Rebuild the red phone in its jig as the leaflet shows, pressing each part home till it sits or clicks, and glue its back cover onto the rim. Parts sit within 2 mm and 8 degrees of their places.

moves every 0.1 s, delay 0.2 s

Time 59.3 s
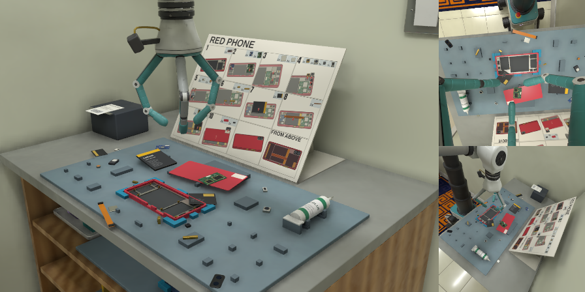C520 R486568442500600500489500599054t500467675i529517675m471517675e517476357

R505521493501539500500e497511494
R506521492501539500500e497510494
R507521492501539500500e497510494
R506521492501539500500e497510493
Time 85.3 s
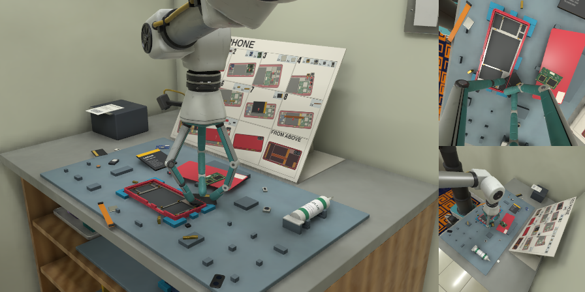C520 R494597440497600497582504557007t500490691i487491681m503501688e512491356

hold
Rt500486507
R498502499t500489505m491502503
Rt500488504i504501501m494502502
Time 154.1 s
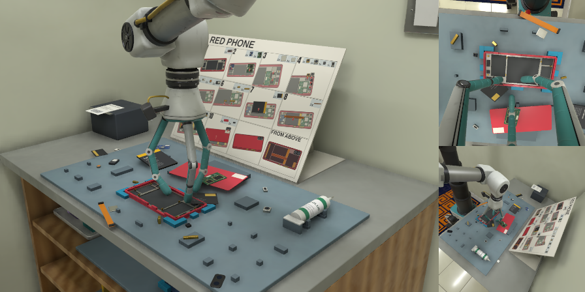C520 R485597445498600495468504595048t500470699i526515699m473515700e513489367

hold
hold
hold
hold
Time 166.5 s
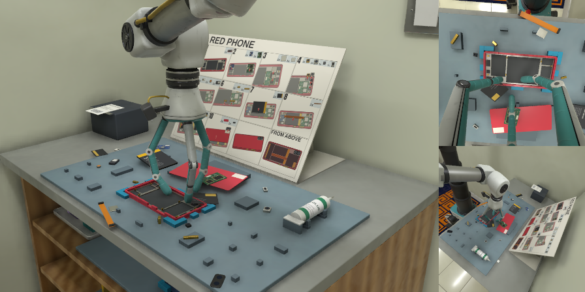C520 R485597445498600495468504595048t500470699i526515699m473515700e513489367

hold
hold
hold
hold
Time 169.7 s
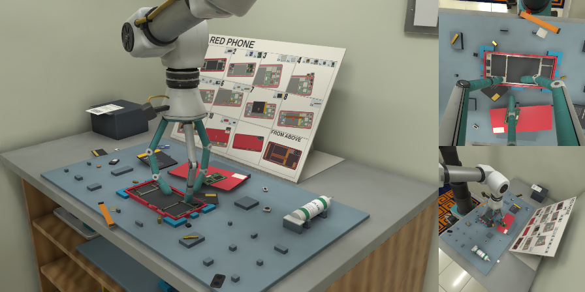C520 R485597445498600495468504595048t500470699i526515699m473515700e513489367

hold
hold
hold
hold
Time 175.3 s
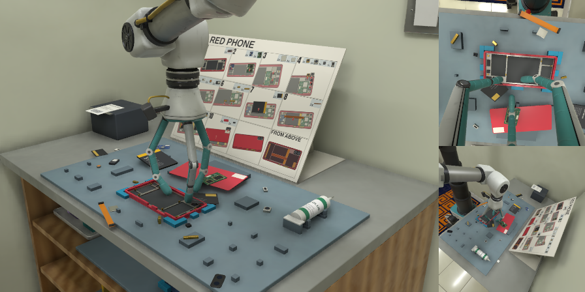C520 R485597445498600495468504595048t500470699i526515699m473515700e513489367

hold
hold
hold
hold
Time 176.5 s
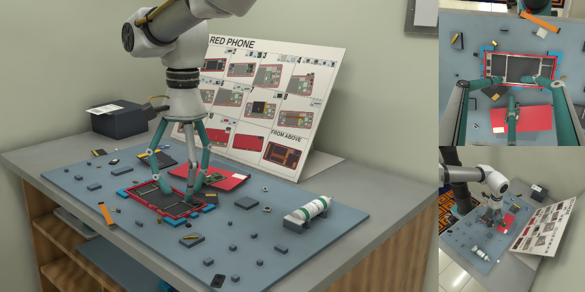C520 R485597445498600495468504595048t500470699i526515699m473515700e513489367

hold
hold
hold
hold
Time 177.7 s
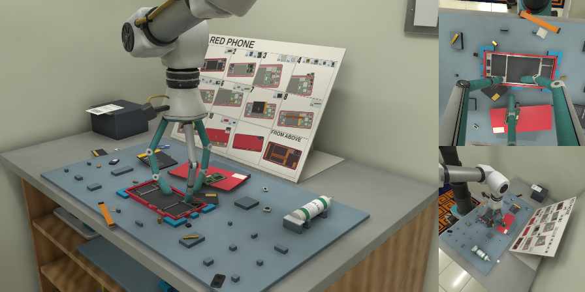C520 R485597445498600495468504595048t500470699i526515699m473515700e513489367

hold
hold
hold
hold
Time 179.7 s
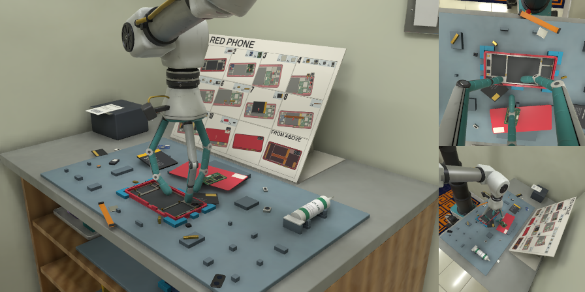C520 R485597445498600495468504595048t500470699i526515699m473515700e513489367

Rt500492503
hold
hold
hold
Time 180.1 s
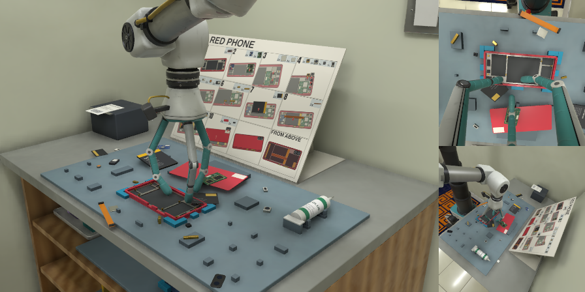C520 R486597445498600495468504595048t500470699i526515699m473515700e513489367

hold
hold
hold
hold
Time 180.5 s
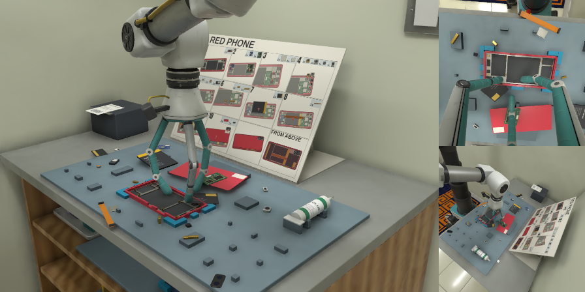C520 R486597445498600495468504595048t500470699i526515699m473515700e513489367

hold
hold
hold
hold
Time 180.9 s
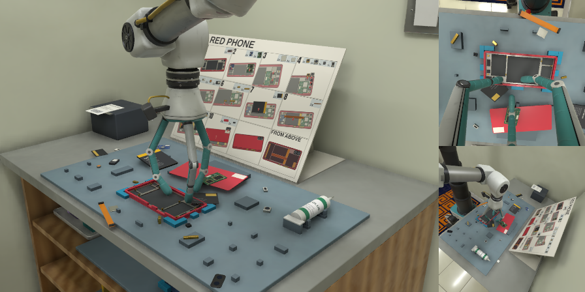C520 R486597445498600495468504595048t500470699i526515699m473515700e513489367

hold
hold
hold
hold
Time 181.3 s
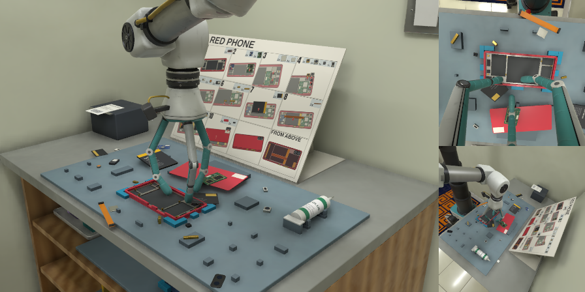C520 R486597445498600495468504595048t500470699i526515699m473515700e513489367

hold
hold
hold
hold
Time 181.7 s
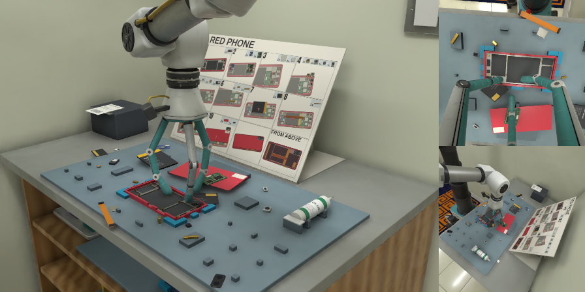C520 R486597445498600495468504595048t500470699i526515699m473515700e513489367

hold
hold
hold
hold
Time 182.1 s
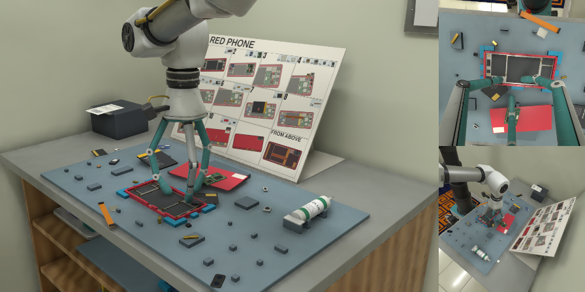C520 R486597445498600495468504595048t500470699i526515699m473515700e513489367

hold
hold
hold
hold
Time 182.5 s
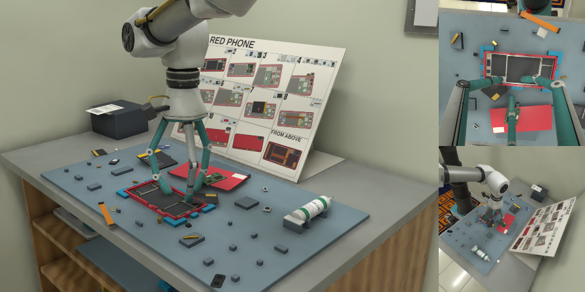C520 R486597445498600495468504595048t500470699i526515699m473515700e513489367

hold
hold
hold
hold
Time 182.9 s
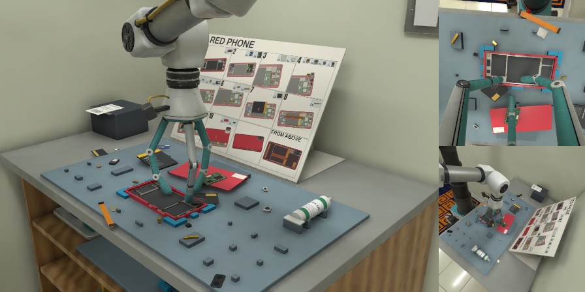C520 R486597445498600495468504595048t500470699i526515699m473515700e513489367

hold
hold
hold
hold
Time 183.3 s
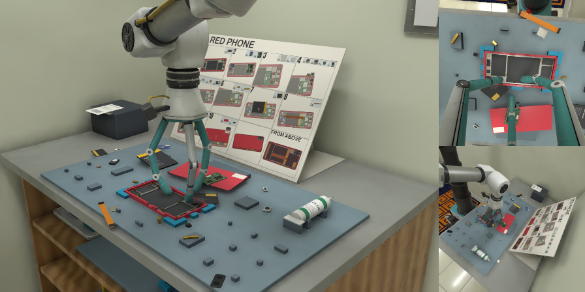C520 R486597445498600495468504595048t500470699i526515699m473515700e513489367

hold
hold
hold
hold
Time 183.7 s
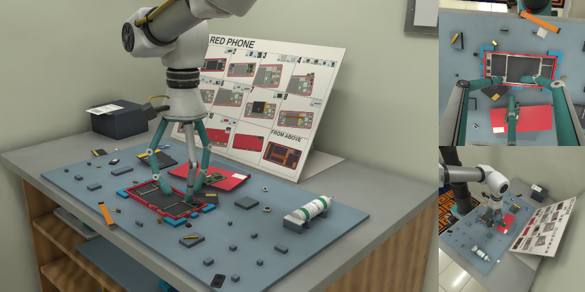C520 R486597445498600495468504595048t500470699i526515699m473515700e513489367

hold
hold
hold
hold
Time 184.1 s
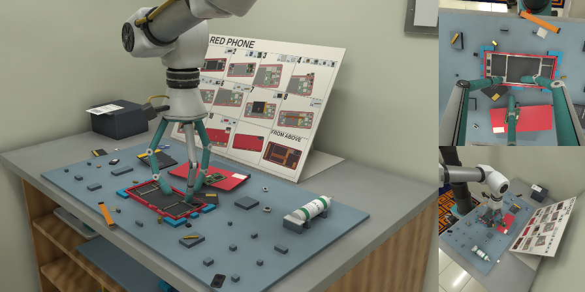C520 R486597445498600495468504595048t500470699i526515699m473515700e513489367

hold
hold
hold
hold
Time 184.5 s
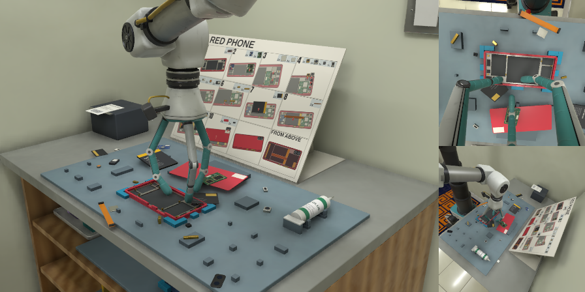C520 R486597445498600495468504595048t500470699i526515699m473515700e513489367

hold
hold
hold
hold
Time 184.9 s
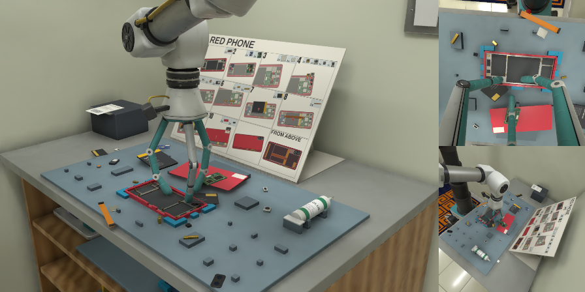C520 R486597445498600495468504595048t500470699i526515699m473515700e513489367

hold
hold
hold
hold
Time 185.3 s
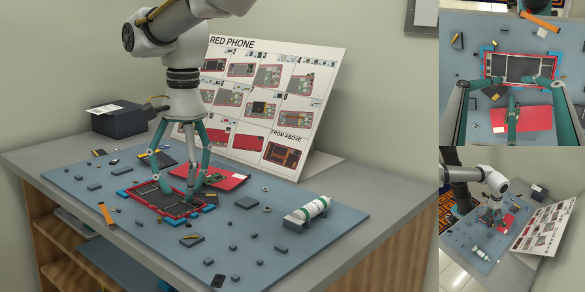C520 R486597445498600495468504595048t500470699i526515699m473515700e513489367

hold
hold
hold
hold
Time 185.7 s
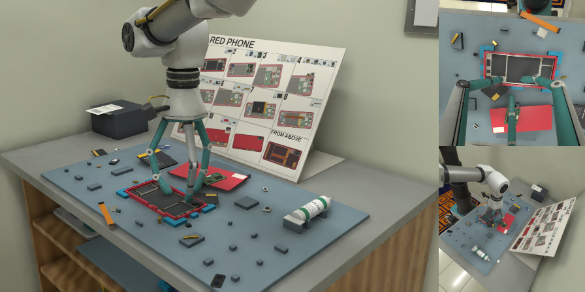C520 R486597445498600495468504595048t500470699i526515699m473515700e513489367

hold
hold
Rt500493503
hold
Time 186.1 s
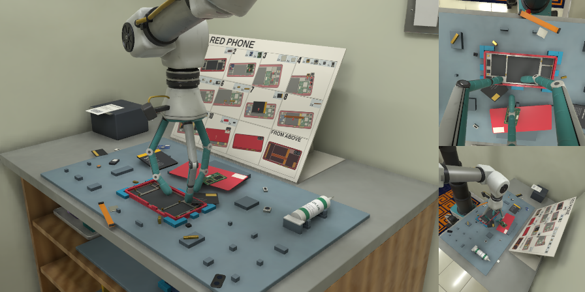C520 R486597445498600495468504595048t500470699i526515699m473515700e513489367

hold
hold
hold
hold
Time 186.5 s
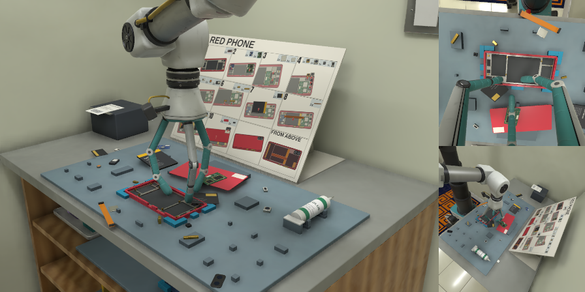C520 R486597445498600495468504595048t500470699i526515699m473515700e513489367

hold
hold
hold
hold
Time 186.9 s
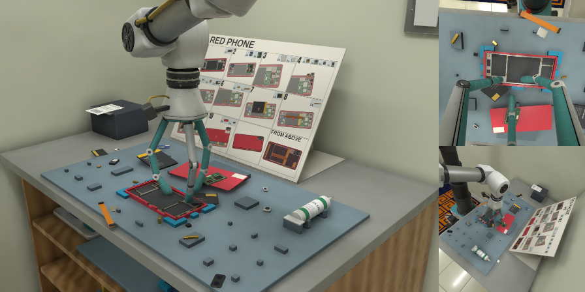C520 R486597445498600495468504595048t500470699i526515699m473515700e513489367

Rt500492503
hold
hold
hold
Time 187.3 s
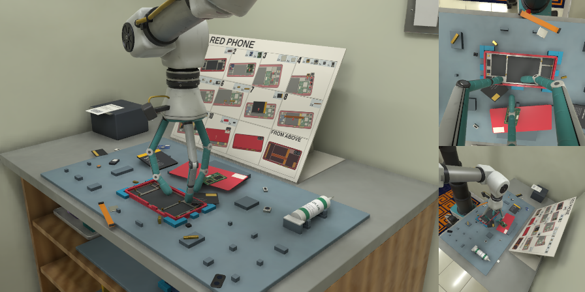C520 R486597445498600495468504595048t500470699i526515699m473515700e513489367

hold
hold
hold
hold
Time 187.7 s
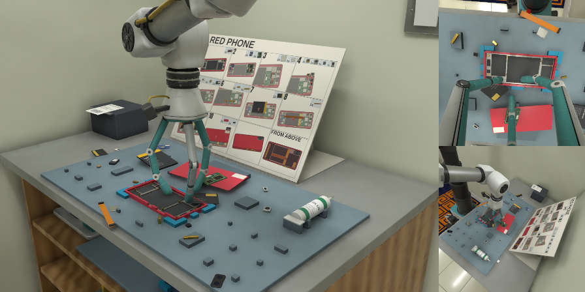C520 R486597445498600495468504595048t500470699i526515699m473515700e513489367

hold
hold
hold
hold
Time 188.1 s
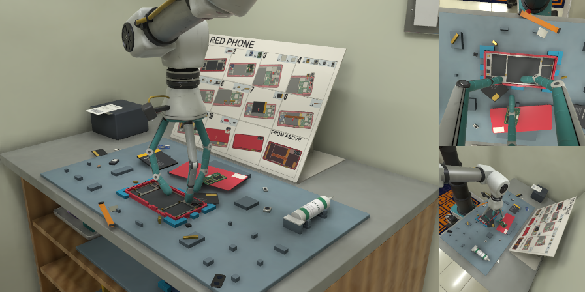C520 R486597445498600495468504595048t500470699i526515699m473515700e513489367

hold
hold
hold
hold
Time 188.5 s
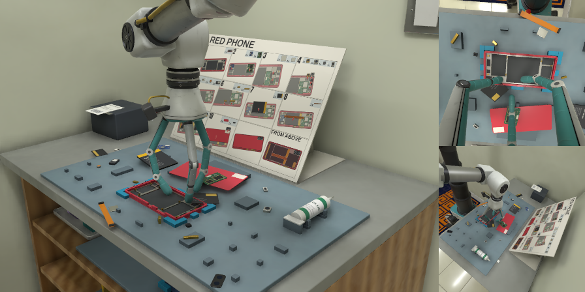C520 R486597445498600495468504594048t500470699i526515699m473515700e513489367

hold
hold
hold
hold
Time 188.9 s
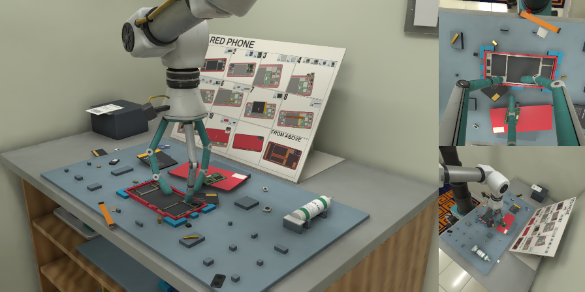C520 R486597445498600495468504594048t500470699i526515699m473515700e513489367

hold
hold
hold
hold
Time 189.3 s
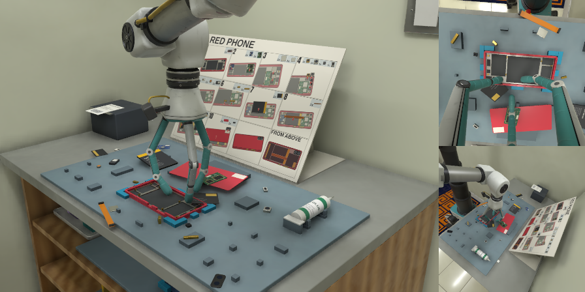C520 R486597445498600495468504594048t500470699i526515699m473515700e513489367

hold
hold
hold
hold
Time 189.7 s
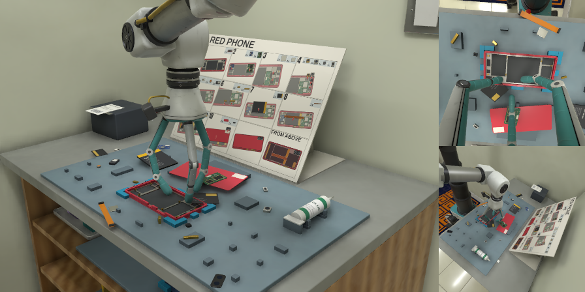C520 R486597445498600495468504594048t500470699i526515699m473515700e513489367

hold
hold
hold
hold
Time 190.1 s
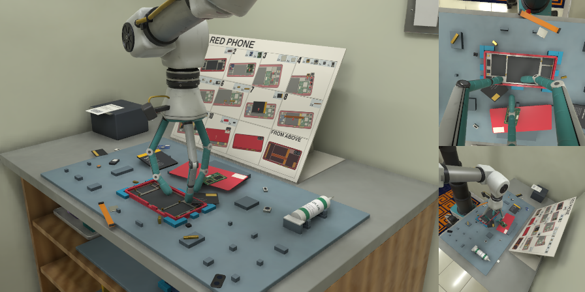C520 R486597445498600495468504594048t500470699i526515699m473515700e513489367

Rt500493503
hold
hold
hold
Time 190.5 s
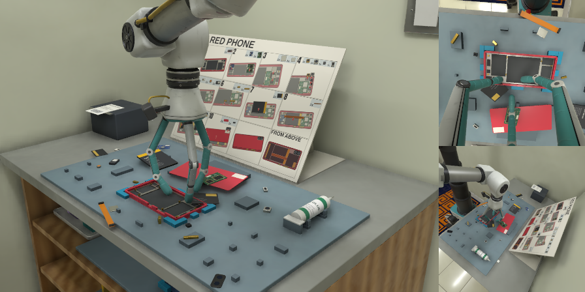C520 R486597445498600495468504594048t500470699i526515699m473515700e513489367

hold
hold
hold
hold
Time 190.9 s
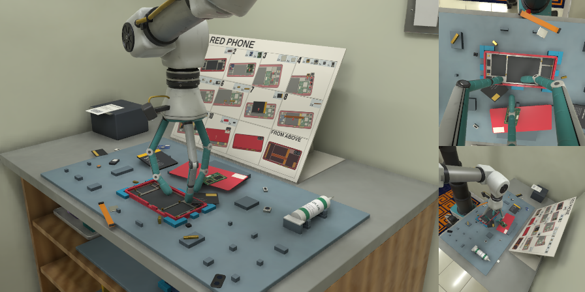C520 R486597445498600495468504594048t500470699i526515699m473515700e513489367

hold
hold
hold
Rt500492503
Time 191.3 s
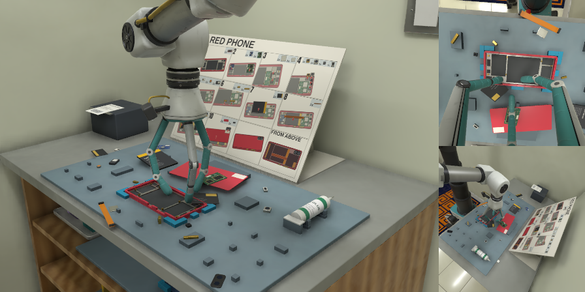C520 R486597445498600495468504594048t500470699i526515699m473515700e513489367

hold
hold
hold
hold
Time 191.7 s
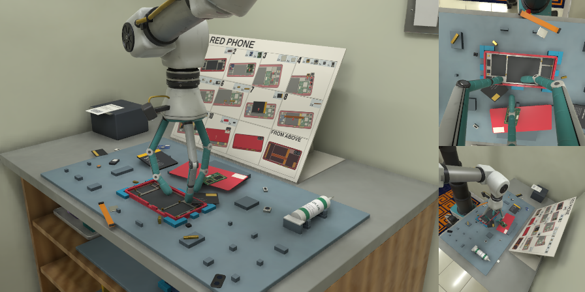C520 R486597445498600495468504594048t500470699i526515699m473515700e513489367

hold
hold
hold
hold
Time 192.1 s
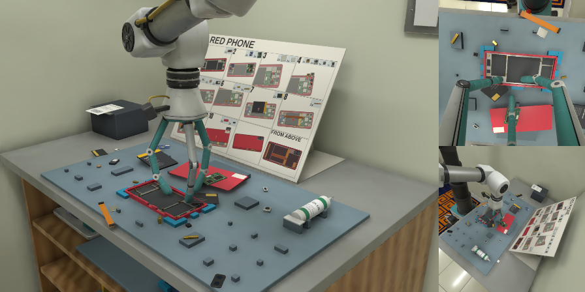C520 R486597445498600495468504594048t500470699i526515699m473515700e513489367

hold
hold
hold
hold
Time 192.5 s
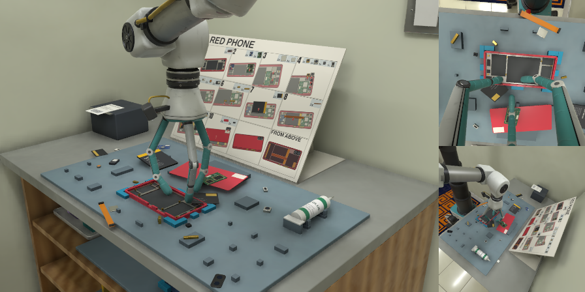C520 R486597445498600495468504594048t500470699i526515699m473515700e513489367

hold
hold
hold
hold
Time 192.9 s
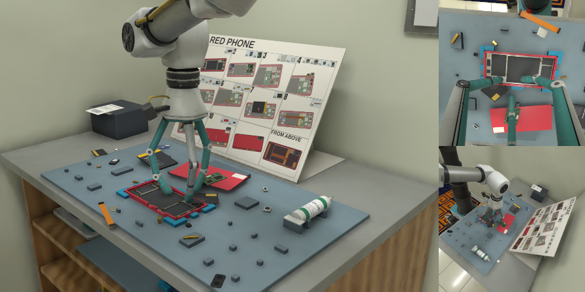C520 R486597445498600495468504594048t500470699i526515699m473515700e513489367

hold
hold
hold
hold
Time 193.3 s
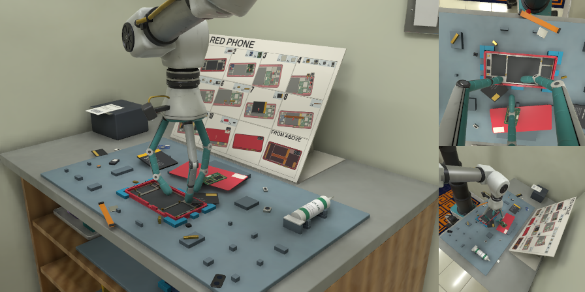C520 R486597445498600495468504594048t500470699i526515699m473515700e513489367

hold
hold
hold
hold
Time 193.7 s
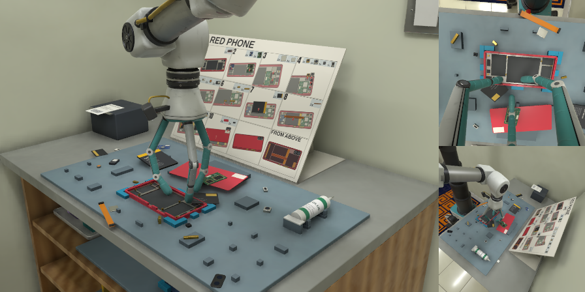C520 R486597445498600495468504594048t500470699i526515699m473515700e513489367

hold
hold
hold
hold
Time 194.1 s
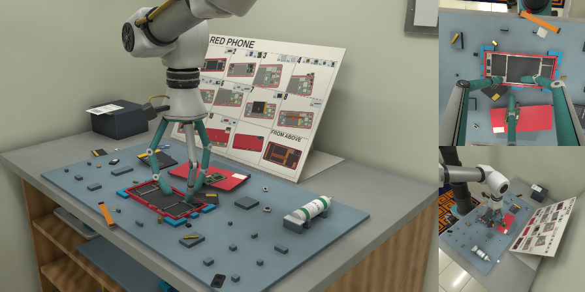C520 R486597445498600495468504594048t500470699i526515699m473515700e513489367

hold
hold
hold
hold
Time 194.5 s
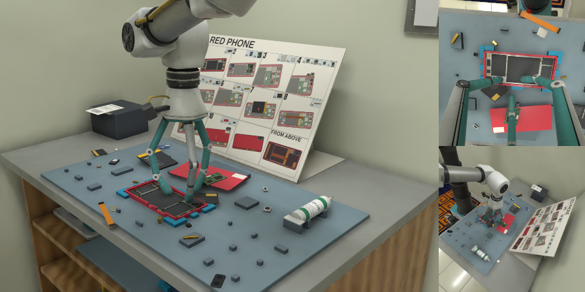C520 R486597445498600495468504594048t500470699i526515699m473515700e513489367

hold
hold
hold
hold
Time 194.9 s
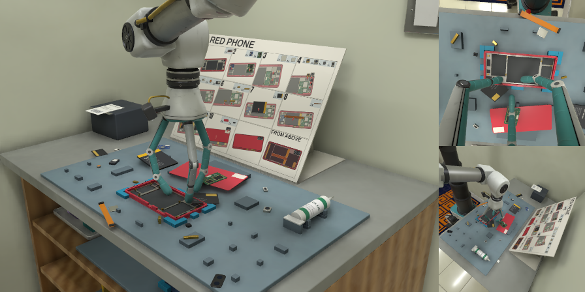C520 R486597445498600495468504594048t500470699i526515699m473515700e513489367

hold
Rt500493503
hold
hold
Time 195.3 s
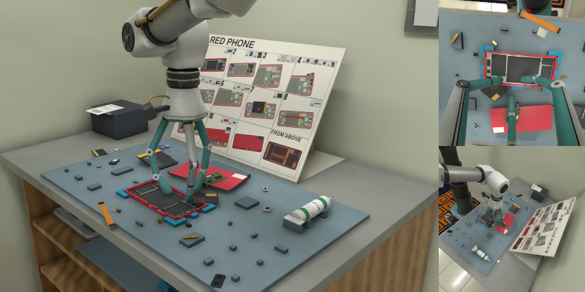C520 R486597445498600495468504594048t500470699i526515699m473515700e513489367

hold
hold
hold
hold
